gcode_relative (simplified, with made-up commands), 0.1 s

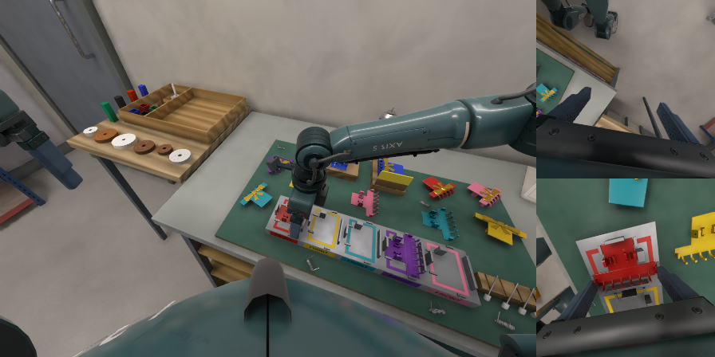R 394 -83 885, 0 -1 -100, 93 -37 0, 99. L 310 342 1105, 0 0 -100, 0 100 0, 110. Base. Head 0 46. Camera 110 0 1311, 70 0 -72, 0 -100 0

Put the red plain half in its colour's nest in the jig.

T1 G91 G1 X0.0 Y0.0 Z0.0 A0.0 B0.0 C0.0 S110.0
